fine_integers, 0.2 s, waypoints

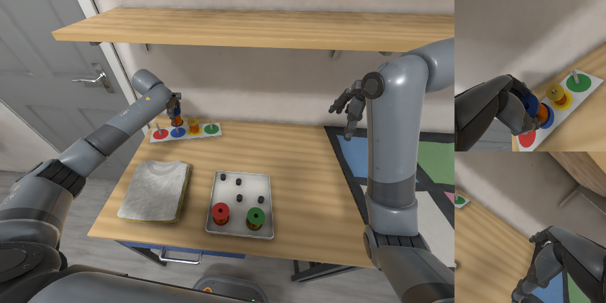R 557 -252 1092, 0 0 -100, 100 0 0, 96, tips 17 -13 122, 29 106 123, 6 107 125, -18 107 121. L 701 331 943, 0 0 -100, -99 -12 0, 35, tips 17 -21 123, 26 -73 124, 6 -72 124, -14 -43 56. Base. Head 9 49. Camera 128 12 1402, 65 10 -75, 15 -99 0
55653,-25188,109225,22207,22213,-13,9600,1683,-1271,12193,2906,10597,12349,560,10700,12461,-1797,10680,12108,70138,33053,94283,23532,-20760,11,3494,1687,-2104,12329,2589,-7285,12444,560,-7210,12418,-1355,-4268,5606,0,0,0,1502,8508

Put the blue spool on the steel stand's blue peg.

55609,-25228,109243,22209,22220,-5,9600,1682,-1266,12195,2905,10593,12351,560,10697,12462,-1797,10676,12109,72239,35087,94132,23890,-20440,-21,1961,1791,-3644,12015,2494,-6334,12241,560,-6497,12209,-1334,-4198,5673,18,0,3,1526,8508
